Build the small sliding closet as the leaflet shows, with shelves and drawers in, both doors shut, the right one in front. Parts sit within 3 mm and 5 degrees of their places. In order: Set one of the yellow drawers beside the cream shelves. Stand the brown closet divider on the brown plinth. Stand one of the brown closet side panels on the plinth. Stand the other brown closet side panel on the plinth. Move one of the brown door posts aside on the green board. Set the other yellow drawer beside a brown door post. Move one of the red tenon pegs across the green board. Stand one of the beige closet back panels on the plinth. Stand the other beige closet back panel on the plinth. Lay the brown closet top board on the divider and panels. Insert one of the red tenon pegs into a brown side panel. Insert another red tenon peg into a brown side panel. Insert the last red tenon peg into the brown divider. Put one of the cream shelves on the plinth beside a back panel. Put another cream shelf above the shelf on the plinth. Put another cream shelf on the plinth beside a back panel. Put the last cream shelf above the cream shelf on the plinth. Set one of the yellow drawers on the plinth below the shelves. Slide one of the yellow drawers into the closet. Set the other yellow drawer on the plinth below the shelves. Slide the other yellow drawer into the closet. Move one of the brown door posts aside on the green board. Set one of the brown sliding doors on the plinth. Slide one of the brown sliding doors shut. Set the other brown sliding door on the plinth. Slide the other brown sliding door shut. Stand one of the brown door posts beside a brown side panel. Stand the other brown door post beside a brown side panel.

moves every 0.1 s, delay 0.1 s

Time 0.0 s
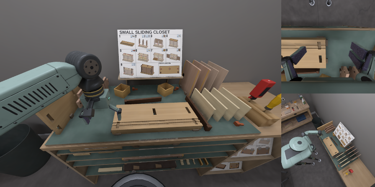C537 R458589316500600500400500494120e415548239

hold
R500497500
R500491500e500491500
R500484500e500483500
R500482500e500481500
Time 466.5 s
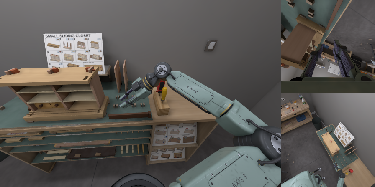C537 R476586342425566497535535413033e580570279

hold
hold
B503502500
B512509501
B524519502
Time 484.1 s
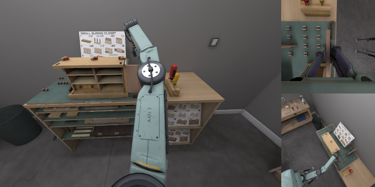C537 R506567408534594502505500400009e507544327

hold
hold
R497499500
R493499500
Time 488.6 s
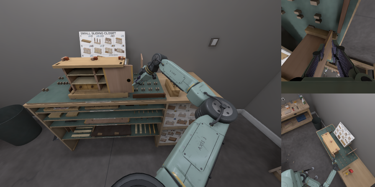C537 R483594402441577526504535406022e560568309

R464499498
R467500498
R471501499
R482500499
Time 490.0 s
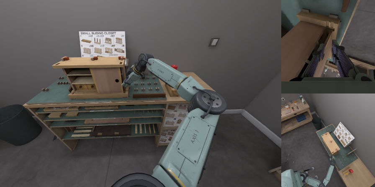C537 R471592400441577526504535406022e557564311

R534479492503496499500
R529476490507493498500
R524472487510490496500
R520470485512488496500
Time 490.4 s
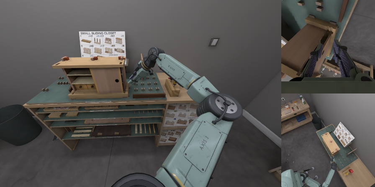C537 R484582396441576527514543411032e562562304

R519468485513487496500e511498486
R519469485513487496500e509500489
R518470486513487496500
R516473487512488496500
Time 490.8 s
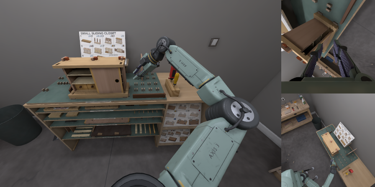C537 R492568390440574531532558425032e567562299

R512479490509491497500
R507487494505495498500
R503495497502498499500
R501498499
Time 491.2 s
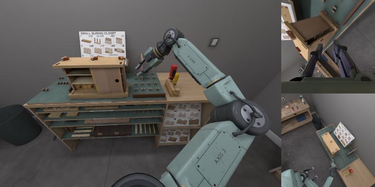C537 R496562387440573532541563434032e568561296

hold
hold
B501500500
B506501500
B515503500
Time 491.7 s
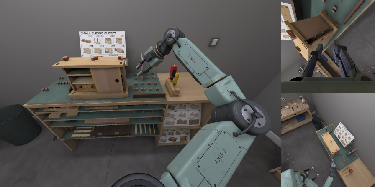C537 R496562387440573532541563434032e568561296

B527506500
B538508500
B547510500
B556511500
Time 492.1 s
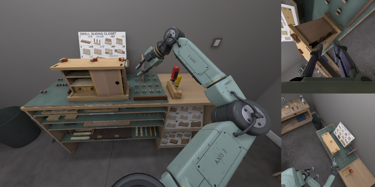C537 R496562387440573533541563434032e568561299

B561512500
B565513500
B565514500
B567514500
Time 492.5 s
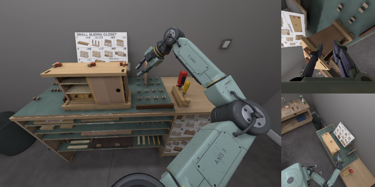C537 R496562387440573532541563434032e568561296

B564513500
B559512500
B554511500
B547510500
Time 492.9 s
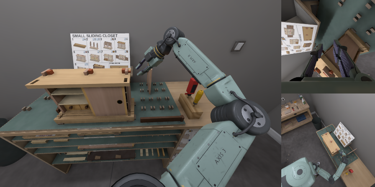C537 R496562387440573532541563434032e568561296

B539508500
B528506500
B516503500
hold
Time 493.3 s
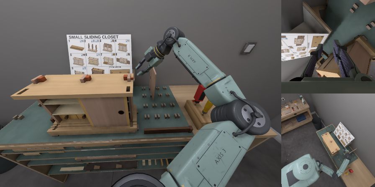C537 R496562387440573532541563434032e568560296

hold
hold
hold
hold
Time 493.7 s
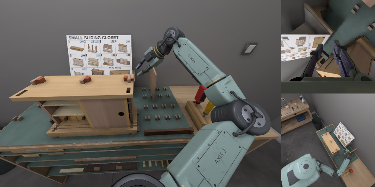C537 R496562387440573532541563434032e568561296

hold
hold
R502500499502498500500
R505499498505495499500
R507496501509492498500
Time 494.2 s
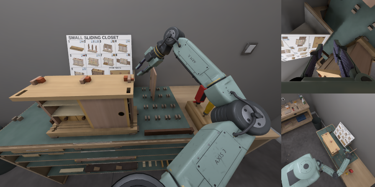C537 R497562386439572533543565437032e569562295

R506492505511489496500
R502487515510488493500
R499483523509489490500
R500485527508490487500
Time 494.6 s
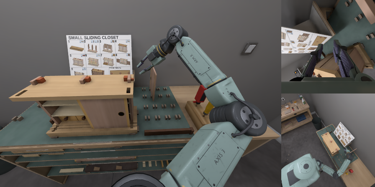C537 R498556392440573533558568455032e564559301

R503489525507490486500
R508495522505491486500
R512500520504492485500
R515504519504492484500
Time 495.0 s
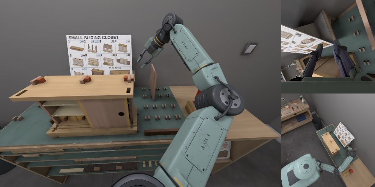C537 R500554401450580532574559468032e553552309

R516505518504492484500
R517505518503492484500
R517505517503492483500
R517505518503492483500
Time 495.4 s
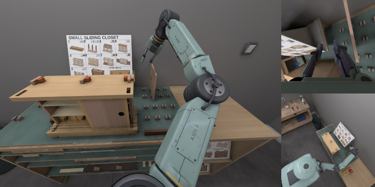C537 R508556409467589531591539483032e544547314

R517505518503492483500
R517505517503492483500
R517505518504492483500
R516505517504492484500
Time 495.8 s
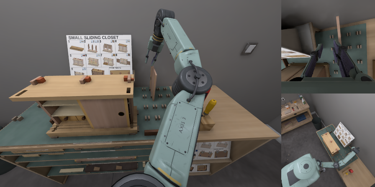C537 R514558415483594531598520494032e534544318

R515505516503493486500
R511503512502495489500
R507501508502497493500
R504500504501499496500
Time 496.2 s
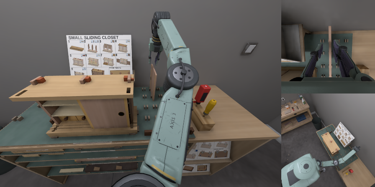C537 R520559421497594534600502504032e528543321

hold
hold
hold
hold
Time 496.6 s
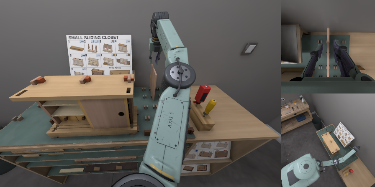C537 R520559422499594534600500505032e527543321

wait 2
R499507502
R499515505
R500526509
R500530511
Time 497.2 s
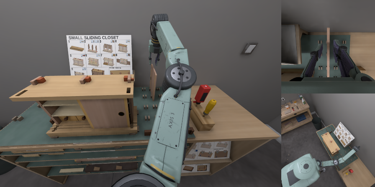C537 R520564423499594534600500505032e529546322

R500528510
R500521508
R500514505
R499508503
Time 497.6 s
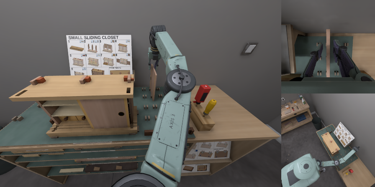C537 R520575427499594534600500505032e531551323

hold
hold
R500500500501500500468
hold
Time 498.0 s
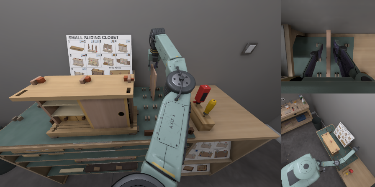C537 R520576428499594534600500505032e532551323

hold
hold
hold
hold
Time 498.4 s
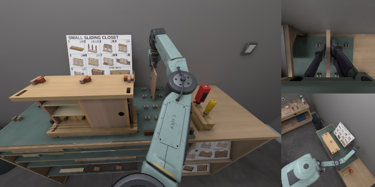C537 R520576428499594535600500505010e532551323

hold
hold
hold
hold
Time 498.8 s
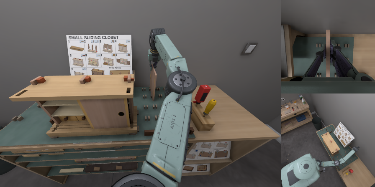C537 R520576428499594535600500505009e532551323

R500494500
R500488499
R500480494499500501500
R501477486499499503500
R503481471499498505500
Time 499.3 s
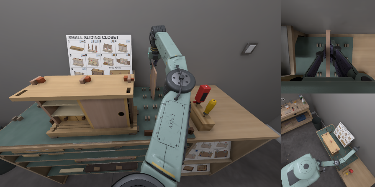C537 R520570426498594534600501505009e531548322

R505489457498497507500
R505494448498496509500
R504496446497496510500
R504497445497496510500
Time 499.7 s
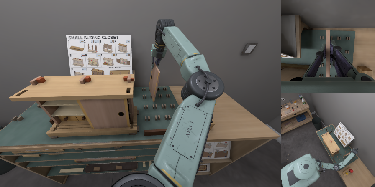C537 R521566406485593533599513510009e553549307

R504496445497496510500
R504496444497496510500
R504495445497496509500e531517465
R504496446497496509500e527518467
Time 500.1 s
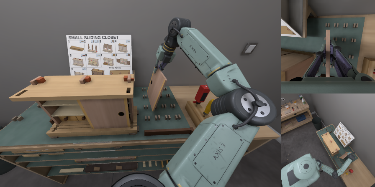C537 R523564383471591530596526514009e569554291

R504496445497496510500
R504496444497495510500
R504495445497495510500
R504496447497496510500
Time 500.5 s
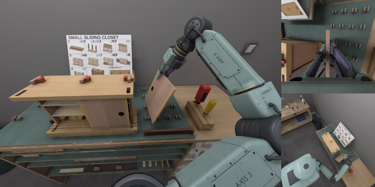C537 R525562360457586526590539519009e579562275

R504496446497496510500
R504496444497495510500
R504496446497495509500
R504496447497496509500
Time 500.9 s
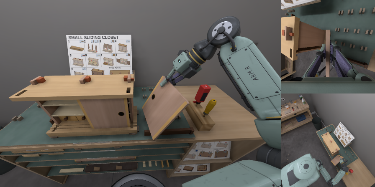C537 R526561340446581522584550522009e585571261

R504496452498497509500
R503497464498497507500
R502498477498498505500
R501498490
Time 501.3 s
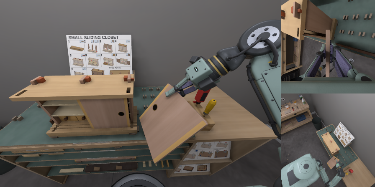C537 R527560322437576518577558524009e586578251

R501499497499499501500
hold
hold
R500499500 B499501500
